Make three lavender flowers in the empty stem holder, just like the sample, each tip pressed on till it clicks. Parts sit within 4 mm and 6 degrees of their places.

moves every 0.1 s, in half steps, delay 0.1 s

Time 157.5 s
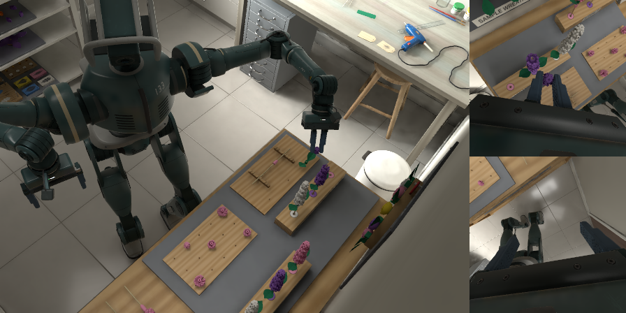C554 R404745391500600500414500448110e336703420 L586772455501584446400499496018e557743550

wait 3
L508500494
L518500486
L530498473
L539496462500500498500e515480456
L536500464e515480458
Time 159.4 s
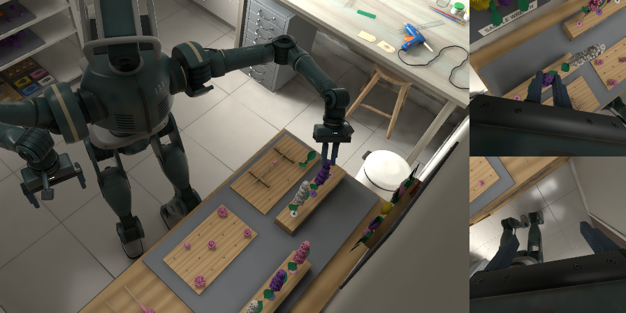C554 R404745391500600500414500448110e336703420 L596776446503584446400500495018e560740541

L500514500
L500516500
L502518500
hold
L501514502
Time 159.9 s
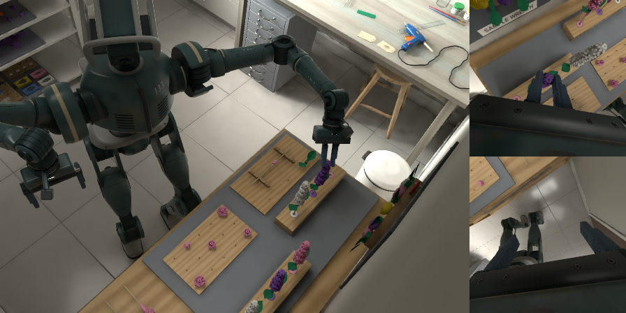C554 R404745391500600500414500448110e336703420 L596778446503584446400500495018e560741541

hold
hold
L504506507502500500509
L507504512
L506504508502500500509
L501504502
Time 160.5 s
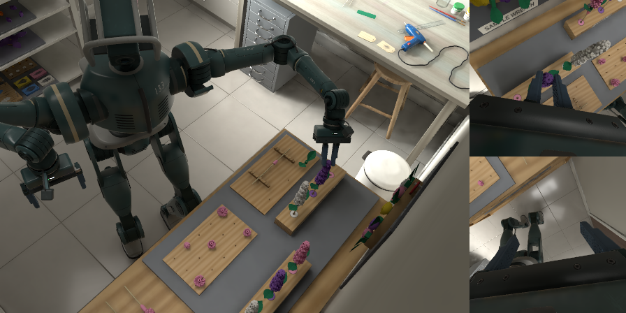C554 R404745391500600500414500448110e336703420 L597778448503584446400500495019e560741542

L490502499
L481502501500500500500
L485502500
L496502499
L508502500
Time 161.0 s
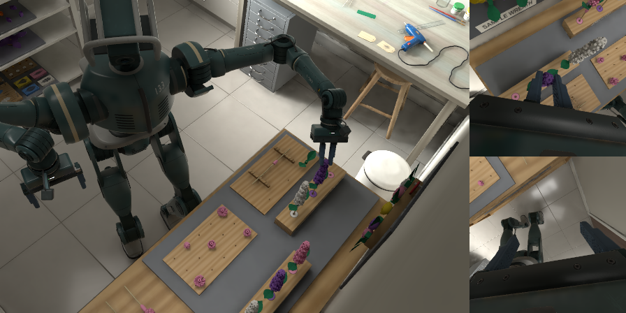C554 R404745391500600500414500448110e336703420 L594778448503584447400500495019e560741543

L514502502
L510502501
L504502499500500500512
hold
L500502500
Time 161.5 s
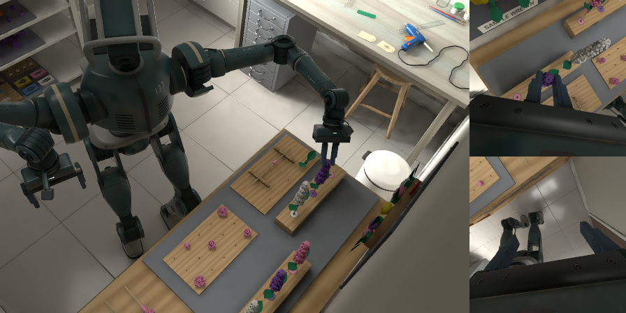C554 R404745391500600500414500448110e336703420 L596779448502585447400500495025e560741542

hold
hold
hold
hold
L500492506
L498482514
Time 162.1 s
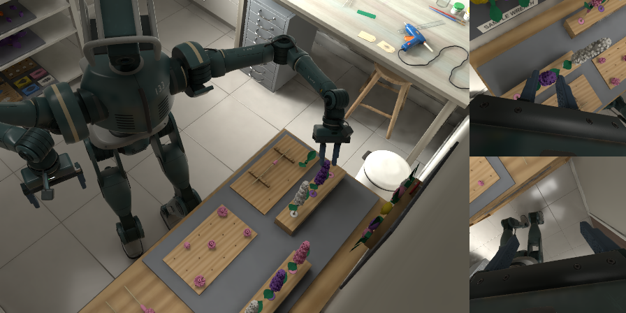C554 R404745391500600500414500448110e336703420 L596779448502585447400500495031e560741542

L498468524
L498458532
L494470531505504497500
L487488528511506497494
L482512522517510496500
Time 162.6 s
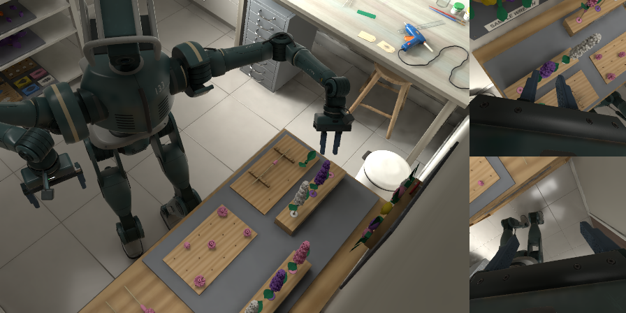C554 R404745391500600500414500448110e336703420 L595771455503586448400501497031e558741546

L476530521522512493500
L472542520527516490500
L469546523529518491500
L467548523529518491500
L467548523529518491500
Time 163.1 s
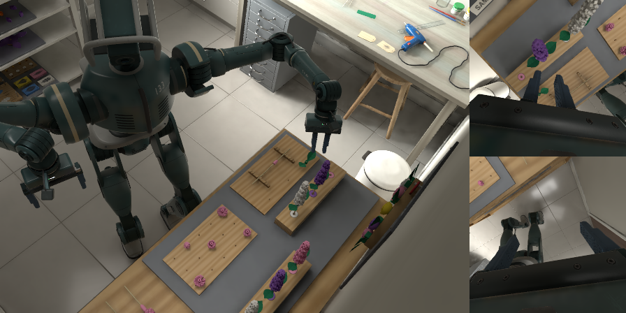C554 R404745391500600500414500448110e336703420 L589779461503594467401507510025e558742546

L467546523529518491500
L467546523529518491500
L467546523530518489500
L467546523530518489500
L467546523529518491500
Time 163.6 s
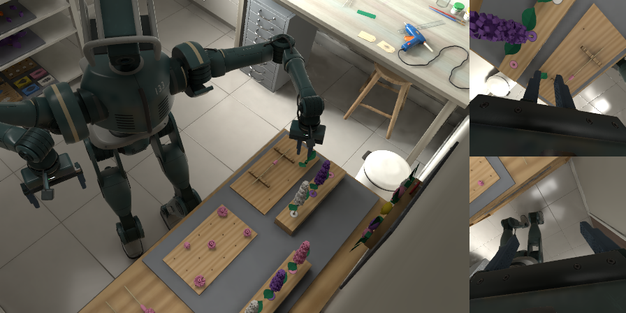C554 R404745391500600500414500448110e336703420 L579793468511599495406512532025e560742543

L467546523529518491500e505494479
L467546523529518491500
L468546521530518489500
L467548523532518489500
L467546523529518491500
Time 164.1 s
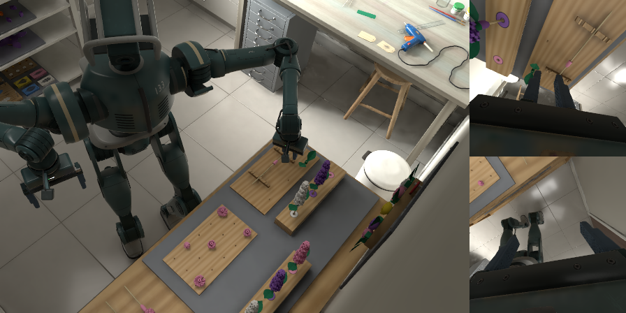C554 R404745391500600500414500448110e336702420 L570806474522596520414509551025e562742536

L468544521529516491500
L468544521529516491500
L473538518525516492500e506502454
L478530515518512492500
L485520509514508495500
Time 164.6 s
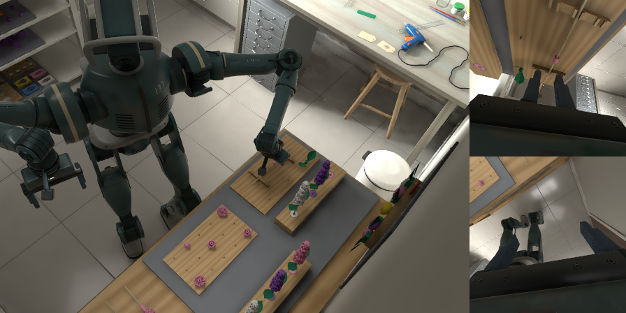C554 R404745391500600500414500448110e336703420 L562817480534585539424501565025e564744524

L490514506509506498500
L495506503
L498502501
hold
hold
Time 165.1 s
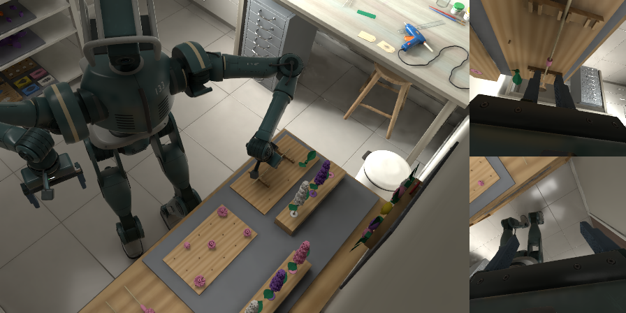C554 R404745391500600500414500448110e336703420 L560820481537583542426499567025e564744522

L501508502
L503516505
L506530508
L508542510500498502500
L511546513
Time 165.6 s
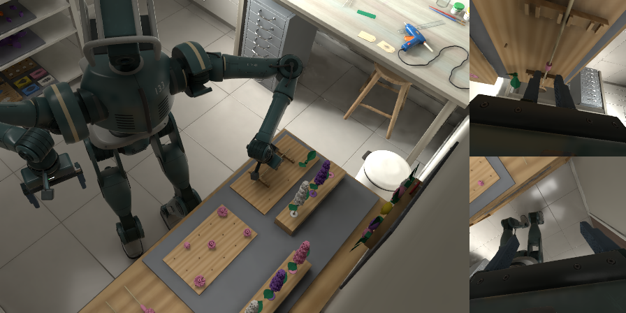C554 R404745391500600500414500448110e336703420 L561826483536583543426498567025e564746522

L513542516
L511530513
L508518508
L505508503
hold
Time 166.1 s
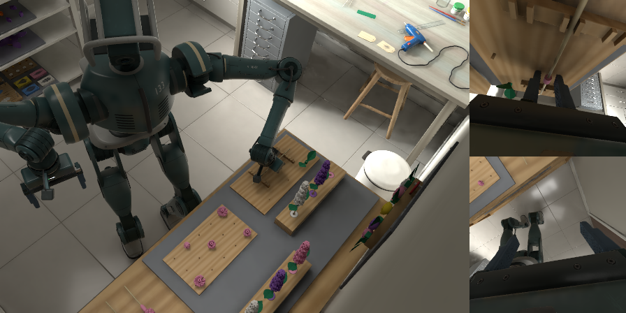C554 R404745391500600500414500448110e336703420 L563833486536583543425498567025e564749523

hold
L498500500502500500485
hold
L500500500
hold
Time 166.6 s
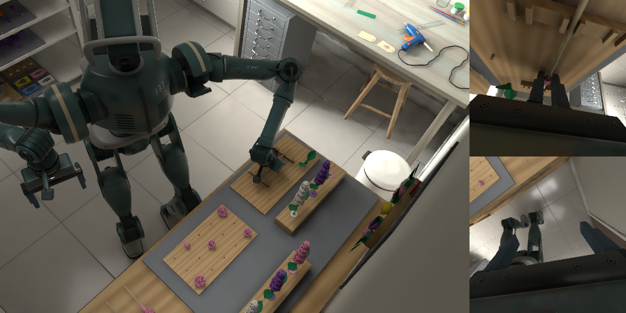C554 R404745391500600500414500448110e336703420 L563833486536583543425497567011e564749522

L500500500498500500497
L500500500
L500500500500500500500
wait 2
L500490500
L500478500
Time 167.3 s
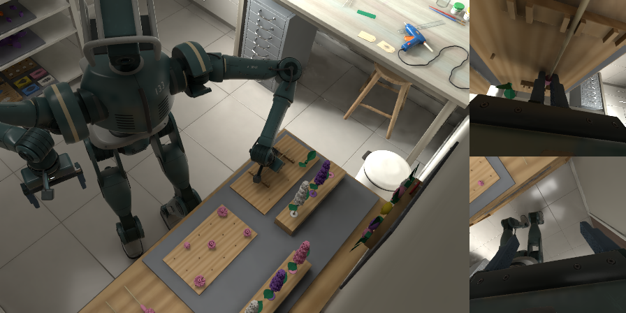C554 R404745391500600500414500448110e336703420 L563833486536583543425498567011e564748523

L502460500498500501500
L504446501496498501500
L508448500491496504500
L515460500484494506500
L521470499476490506500
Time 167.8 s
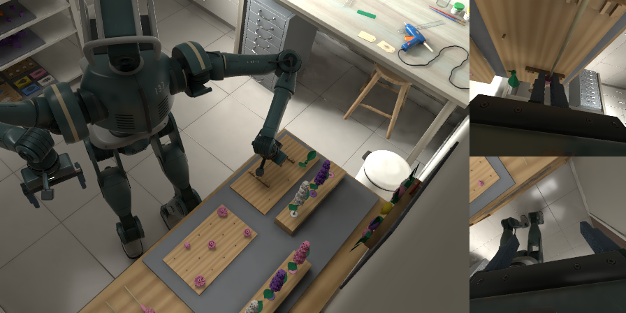C554 R404745391500600500414500448110e336703420 L565821486533586539424500565011e562745533

L523474498471488509500
L526476496470486511500
L528476497470486511500
L528474497468488511500
L528474497468488511500
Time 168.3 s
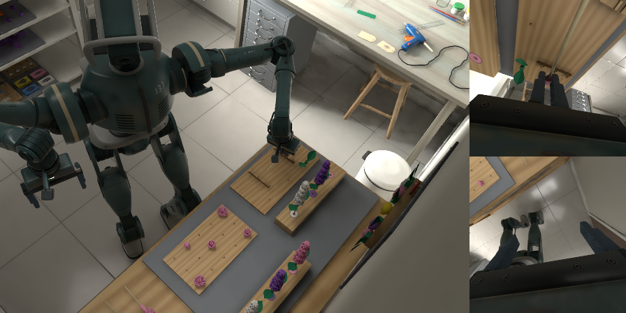C554 R404745391500600500414500448110e336703420 L571814485521596517416509554011e557746550

L526474496468486511500
L526476496468486511500
L528478497469488509500
L526478496469488509500
L526480496468486511500e476518531
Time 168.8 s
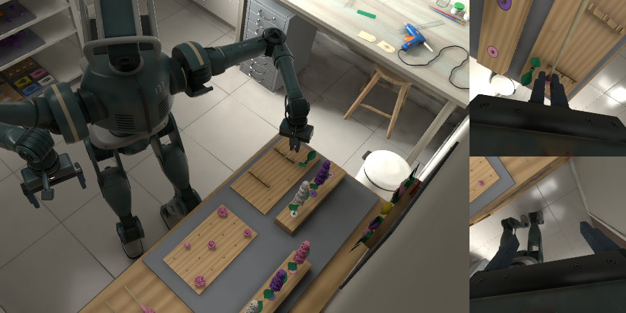C554 R404745391500600500414500448110e336703420 L579807483511599489409515540011e550748561

L528482497468486511500
L528484497468488511500
L526488496468488511500
L528488495468488511500
L528490497468488511500
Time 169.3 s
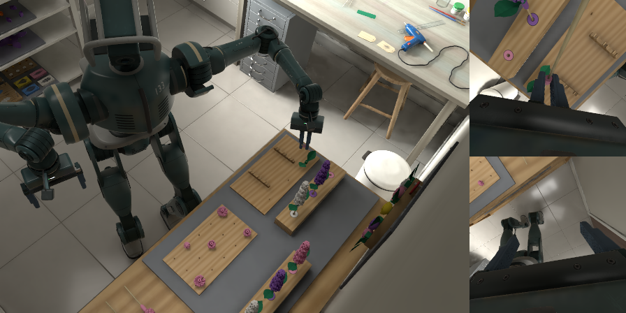C554 R404745391500600500414500448110e336703420 L586803482504592461404514523011e545752567

L528490497468486511500
L528490497468486511500
L530490497468488511500
L528490497469488509500e490518508
L528490497469486509500e490522506
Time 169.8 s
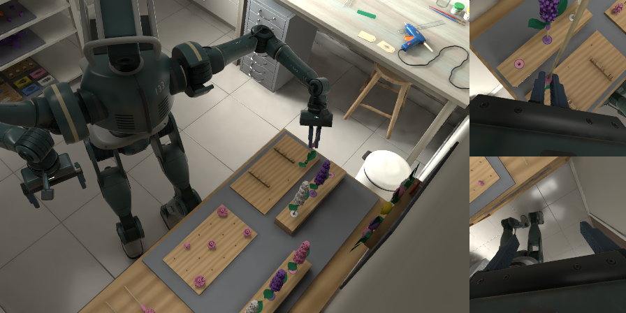C554 R404745391500600500414500448110e336703420 L594800481502577436401508507011e542755571

L528490497468488511500e493522502
L526492496473490508500
L521494499478490507500
L513494499484494504500
L506496500491496502500
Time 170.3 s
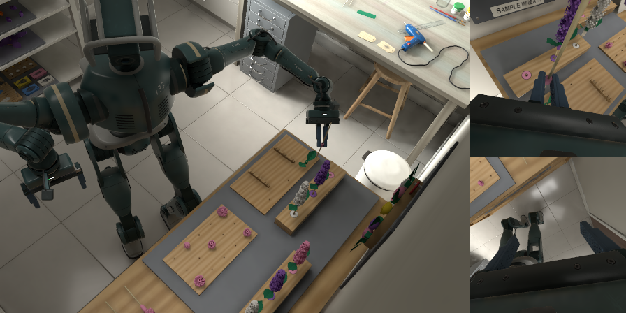C554 R404745391500600500414500448110e336703420 L601798480504559419400501495011e541760571

L502500499
hold
hold
hold
L508500494
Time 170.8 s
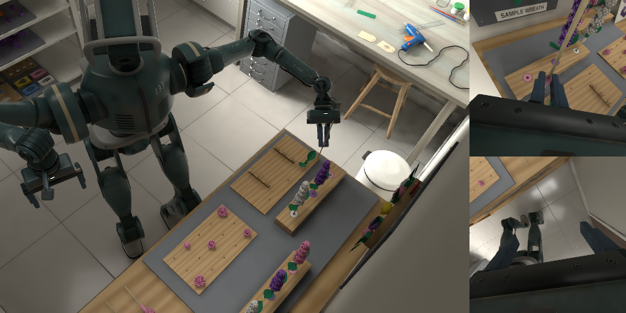C554 R404745391500600500414500448110e336703420 L601798480505557418400500494011e541760571

L516500486
L530502473
L541502461500500502500
L547504454e551450445
L546508458e545450443
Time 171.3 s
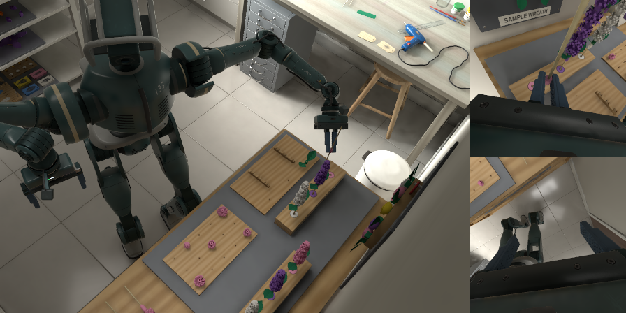C554 R404745391500600500414500448110e336703420 L610798472504557418400499494011e550752561

L530518471500502498500e533466453
L515522483
L504528491
L503530497500500498500
L501536502
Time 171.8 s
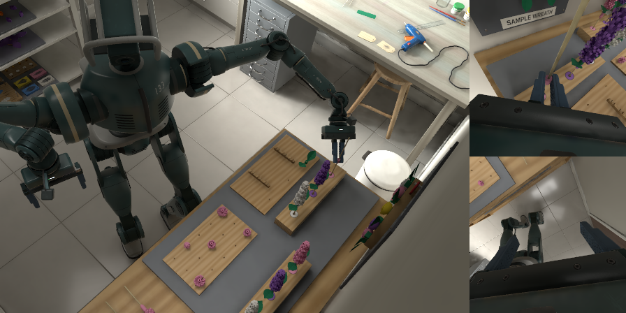C554 R404745391500600500414500448110e336703420 L615804467504557418400500495011e555747553

L500542508
L501552513504498501507e504506491
L501548511505498503500e504506491
L500534506e504504493
L500508500500500500517e501500496
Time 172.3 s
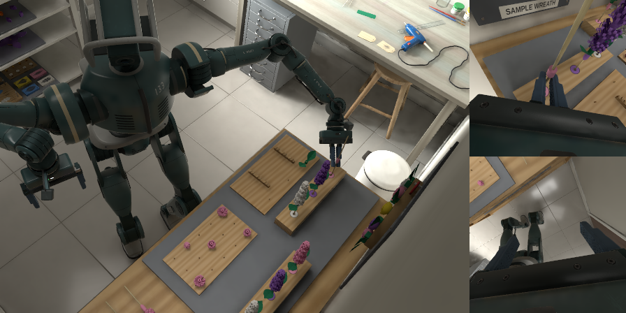C554 R404745391500600500414500448110e336703420 L615813469505557418400500494008e557747550

Le500500500
hold
hold
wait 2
L500500500
hold
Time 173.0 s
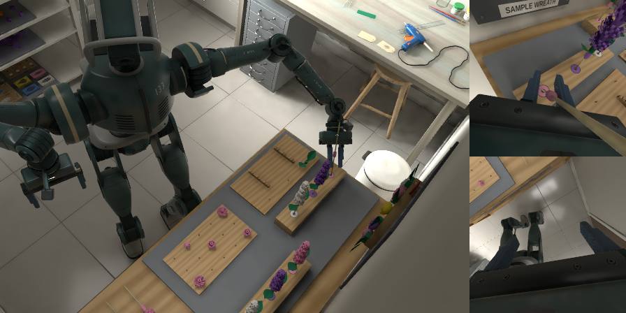C554 R404745391500600500414500448110e336703420 L615812469505557418400500494025e557747550

hold
L500498500
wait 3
L499498510
L499496520
L495494536502502500500
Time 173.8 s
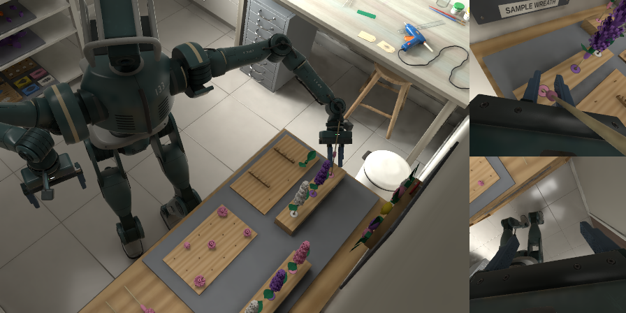C554 R404745391500600500414500448110e336703420 L615812470505557418400500494025e556748552

L492492547502504500497
L487496542504510499500
L483504527509518496500
L478512515514524495500
L474516512516528496500
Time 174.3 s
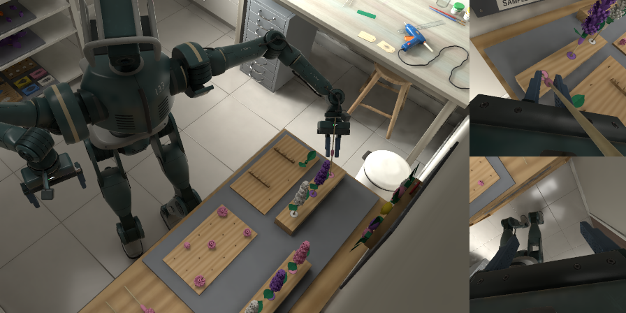C554 R404745391500600500414500448110e336703420 L611811480498561421400502504022e553749557

L472516511516530496500
L470518511516530494500
L470518511518530494500
L470516511517532496500
L472516513516532496500
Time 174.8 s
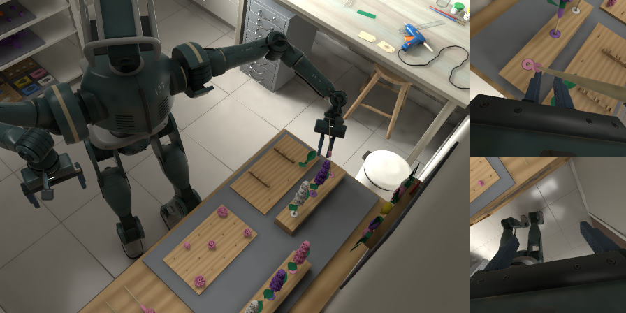C554 R404745391500600500414500448110e336703420 L604816483480573435405504532022e555748553

L472518511516530494500
L472516511518530494500
L472516511518530494500
L475514510514526495500
L479512509511522497500
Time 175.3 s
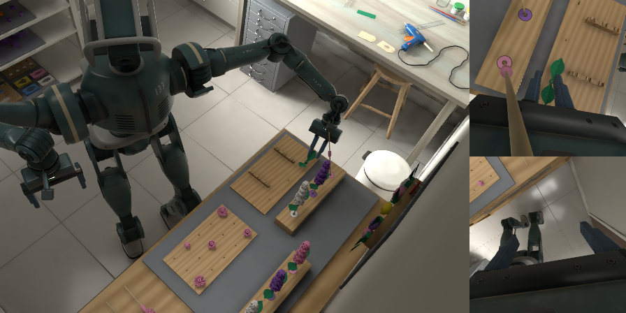C554 R404745391500600500414500448110e336703420 L596820486468583454419502559022e556747551

L486508507509514498500
L493506502504508499500
L496502501
L498500500500502500500
L500500500
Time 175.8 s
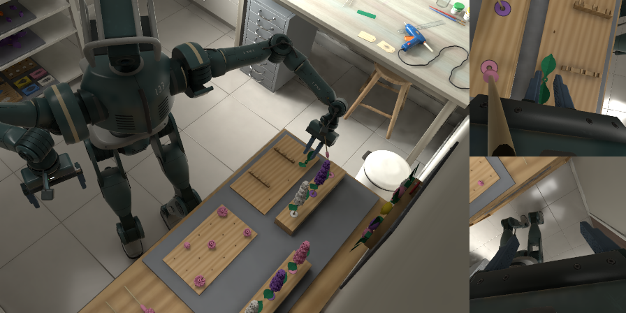C554 R404745391500600500414500448110e336703420 L593822487465586462425499566022e557747550

hold
L500502500
L500510500
L502522500
L502540499
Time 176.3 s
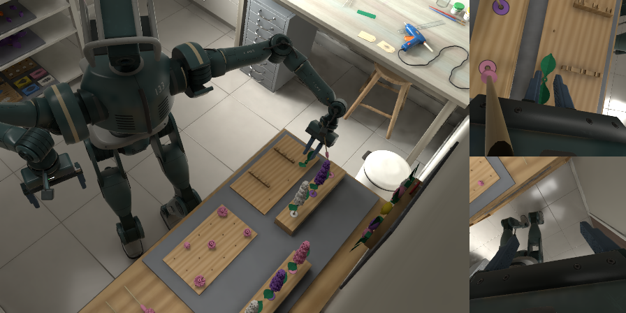C554 R404745391500600500414500448110e336703420 L593824487465586462426500567022e557747548

L500552498e508508477
Re502502500 L500546500e506512483
L500530502e501508490
L500514500e502504492
Le500502498
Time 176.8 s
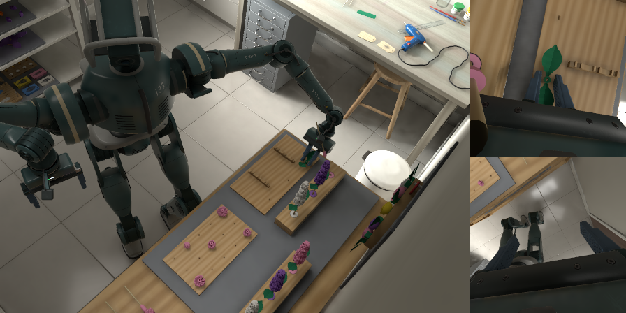C554 R404745391500600500414500448110e336703420 L593833488465586462425500567022e559749544

hold
hold
hold
L500502500502500499488
hold
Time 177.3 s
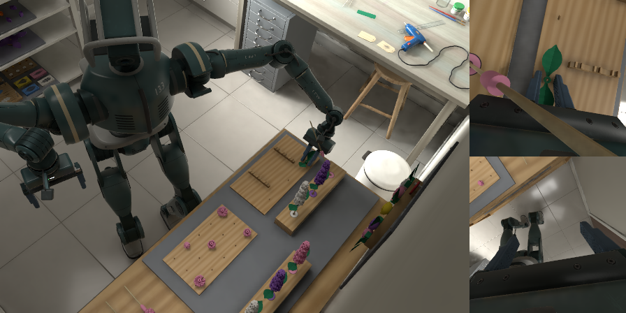C554 R404745391500600500414500448110e336703420 L594833488466586462425500567016e559749544

L500502502500500500500
L500502502500500500497
hold
hold
hold
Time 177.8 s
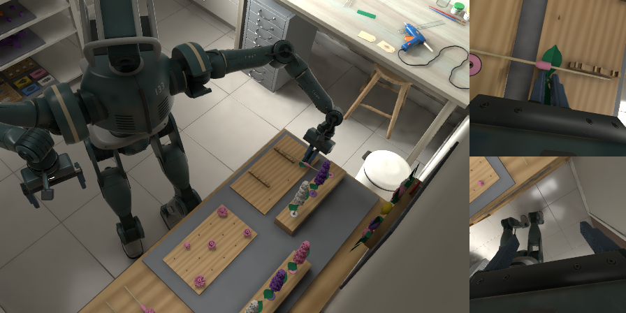C554 R404745391500600500414500448110e336703420 L594833488466586462425500567011e559749544

hold
hold
hold
L500492502
L500480502
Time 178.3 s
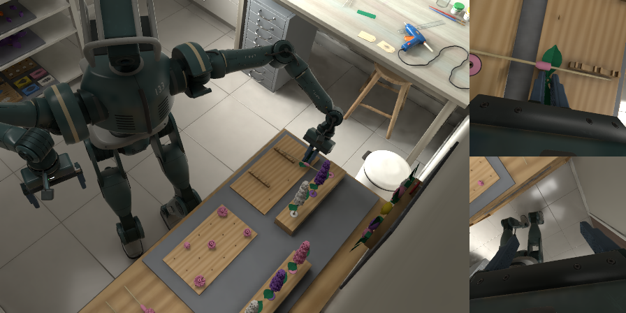C554 R404745391500600500414500448110e336703420 L594833488466586462425500567011e559749545

L502458499
L505438497
L509418496
L512406493
L515400491
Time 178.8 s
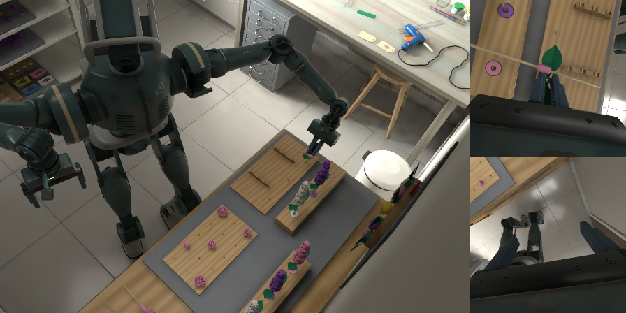C554 R404745391500600500414500448110e336703420 L596815487466586462426500567011e557747550

L515400491
L515400491
L515400489
L516402486
L521406483
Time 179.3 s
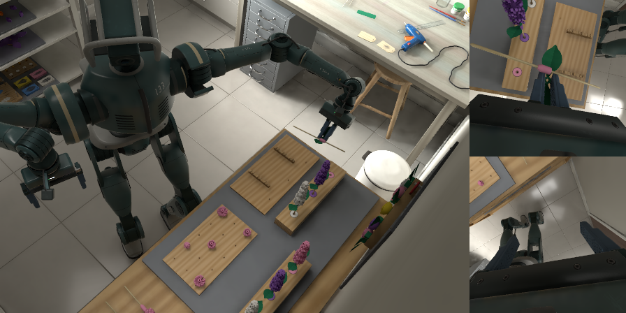C554 R404745391500600500414500448110e336703420 L600787484466586462426500567011e558744547

L526424478
L527444474
L522466479
L514482485e505482472
L508494494
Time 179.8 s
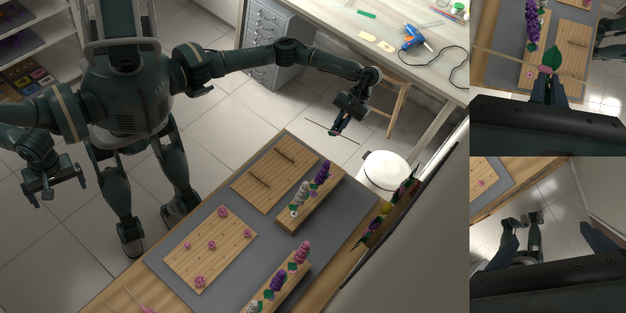C554 R404745391500600500414500448110e336703420 L606773478466586463426500567011e561738535

L503498497
hold
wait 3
L500502502
hold
L500502500
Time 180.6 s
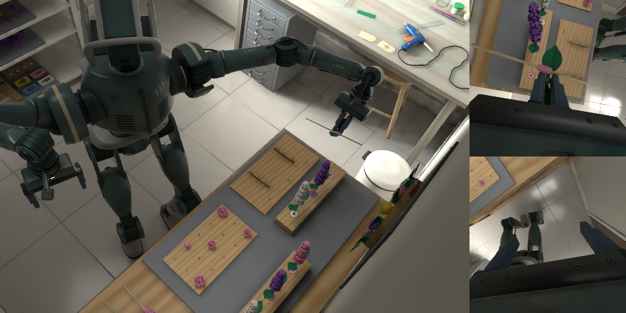C554 R404745391500600500414500448110e336703420 L607773478466586463426500567011e561737535

hold
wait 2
L500500500500500502500
L498502500
L496504501500500506500
L494506500500500508500
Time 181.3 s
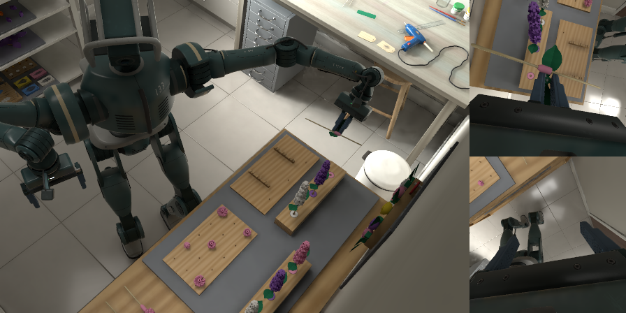C554 R404745391500600500414500448110e336703420 L606774478465586462426499567011e562737534

L494510500499500510500
L491512502501498513500
L489512501500496515500
L487514501500496516500
L485516502500494516500
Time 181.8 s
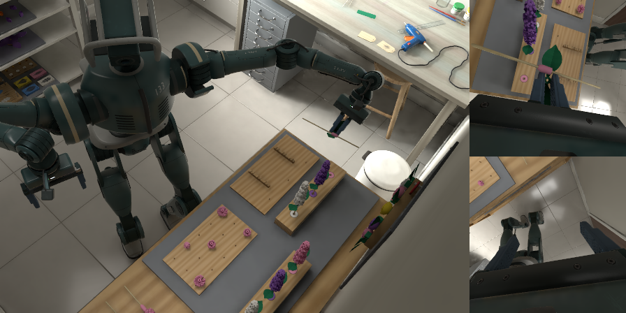C554 R404745391500600500414500448110e336703420 L604777478456581462425490566011e562739532

L484518504500490515500
L483518504501488513500
L483518504499486512500
L481520503499484512500
L481522503499482510500
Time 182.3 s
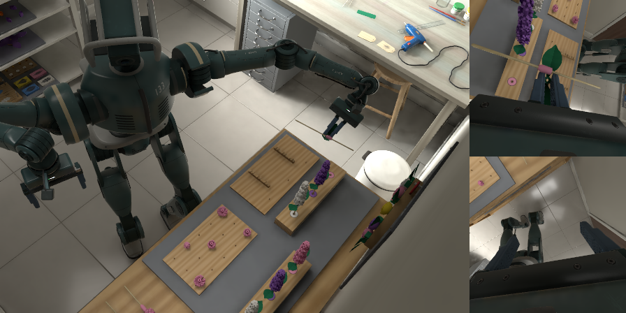C554 R404745391500600500414500448110e336703420 L599782479450575457421480557011e561742539

L481522503498482508500
L481522503499480504500
L480524505500480502500
L478524505500480500500
L478526505500478500500
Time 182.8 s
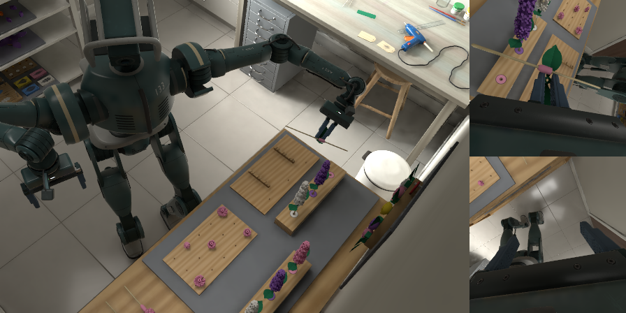C554 R404745391500600500414500448110e336703420 L593788480455572447413476542011e556746552

L476526504500476500500
L476526504500474500500
L476526504500474500500
L476528504500474500500
L476528504500474500500e467516539
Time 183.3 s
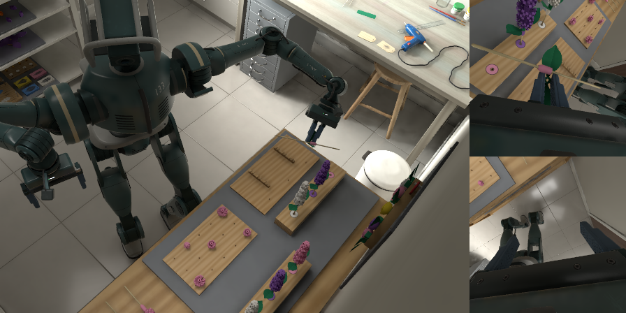C554 R404745391500600500414500448110e336703420 L586795481468572438405476520011e547749565

L476528504500474500500e465516539
L474528504500474500500e466512535
L474528504502474500500
L474528504500472500500
L474528504500472500500
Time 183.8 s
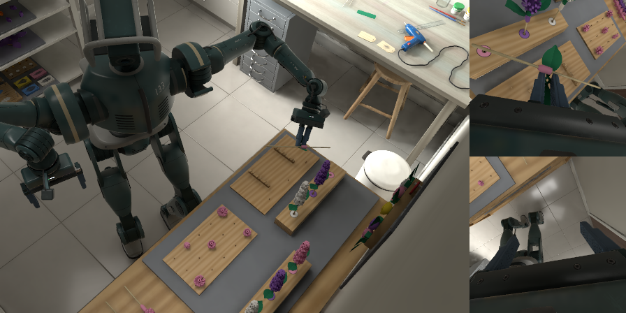C554 R404745391500600500414500448110e336703420 L579803482485572433403475496011e538752575

L477528502500474500500
L477528502500474500500
L477526502500472500500
L477526502500472500500
L477526502500474498500
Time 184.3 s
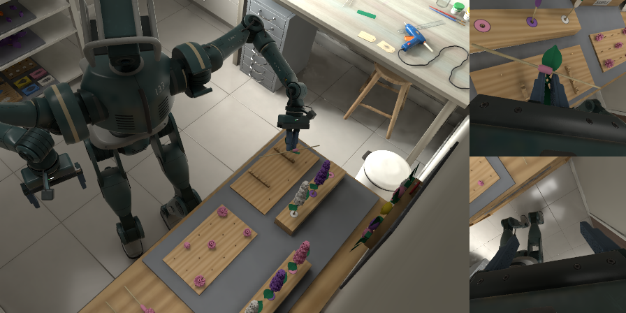C554 R404745391500600500414500448110e336703420 L573810483503572431408475470011e531749580

L479526503500476500500e490484506
L479524501500476500500e497486505
L481524501500476500500e500488500
L481520501500476500500e497498503
Re500502498 L483520502500478500500e490516506
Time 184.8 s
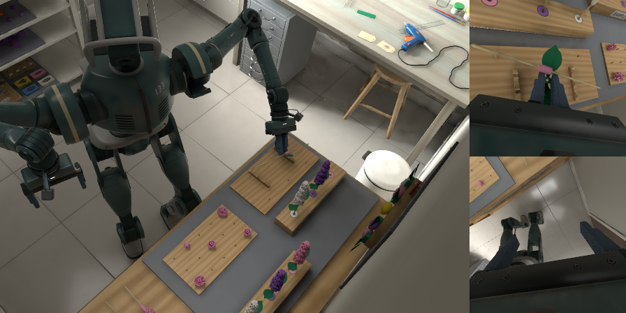C554 R404745391500600500414500448110e336703420 L567817483519572434417476450011e530746582

L485518502500478500500
L487518503502480500500
L489516503500482500500
L489516503500482500500
L489514501500484500500
